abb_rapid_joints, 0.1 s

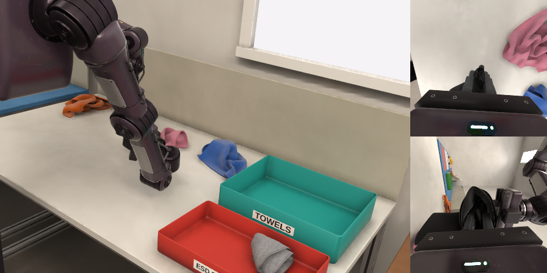R joints 33 -1 -96 14 78 70 -171, 476 67 1009, 10 96 28, -17 -26 95, 14. L joints 88 16 -113 83 -74 -4 62, 487 100 996, 2 16 -99, 100 -10 0, 19. Torso joints 915. Base. Camera -476 -918 1551, 75 53 -39, 60 -79 8
T_ROB_R: MoveAbsJ [33.4,-1.0,-96.2,14.2,77.7,70.1,-171.0], vmax, fine, tool0;
T_ROB_R: g_MoveTo 13.8;
T_ROB_L: MoveAbsJ [87.7,16.1,-113.4,83.1,-73.7,-3.9,62.3], vmax, fine, tool0;
T_ROB_L: g_MoveTo 19.0;
Set_torso [914.8];
Set_base [0.0,0.0,0.0];

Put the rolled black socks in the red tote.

T_ROB_R: MoveAbsJ [33.3,-0.6,-96.0,14.4,78.0,70.3,-170.8], vmax, fine, tool0;
T_ROB_R: g_MoveTo 14.0;
T_ROB_L: MoveAbsJ [87.6,15.8,-113.3,83.2,-73.8,-3.9,62.5], vmax, fine, tool0;
T_ROB_L: g_MoveTo 14.1;
